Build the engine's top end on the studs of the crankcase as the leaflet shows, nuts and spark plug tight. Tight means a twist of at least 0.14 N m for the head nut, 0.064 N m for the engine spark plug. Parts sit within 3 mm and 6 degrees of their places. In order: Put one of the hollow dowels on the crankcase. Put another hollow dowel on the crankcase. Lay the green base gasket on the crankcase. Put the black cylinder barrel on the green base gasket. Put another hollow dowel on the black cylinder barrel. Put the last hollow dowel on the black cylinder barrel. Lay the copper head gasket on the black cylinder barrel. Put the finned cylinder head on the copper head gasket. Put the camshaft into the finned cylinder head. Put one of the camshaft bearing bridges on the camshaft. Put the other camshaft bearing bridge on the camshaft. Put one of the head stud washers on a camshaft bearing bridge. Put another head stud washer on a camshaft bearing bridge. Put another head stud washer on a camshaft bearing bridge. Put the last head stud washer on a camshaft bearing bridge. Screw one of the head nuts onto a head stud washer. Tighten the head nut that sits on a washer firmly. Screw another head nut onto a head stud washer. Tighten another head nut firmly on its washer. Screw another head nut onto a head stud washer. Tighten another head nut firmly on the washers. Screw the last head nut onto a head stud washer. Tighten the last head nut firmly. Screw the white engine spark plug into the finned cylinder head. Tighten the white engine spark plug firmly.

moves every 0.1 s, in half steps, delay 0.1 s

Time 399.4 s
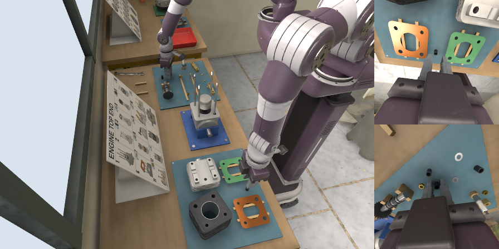C548 R473694510501600500521500598017e510578502 L549682346500600500482500598024e551555347

R502498501500500500497
hold
R502498499500500500497
hold
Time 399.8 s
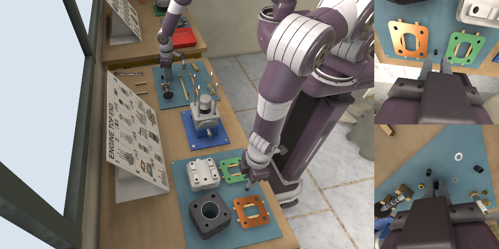C548 R473694510501600500521500598011e510578502 L549682346500600500482500598024e551555347

R502498501500500500497
hold
hold
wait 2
R502488501
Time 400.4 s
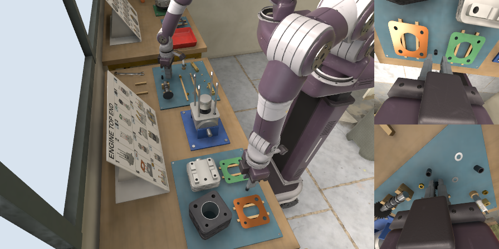C548 R473694510501600500521500598011e510578502 L549682346500600500482500598024e551555347

R502472499
R503452497
R506432491
R513422476500502500500
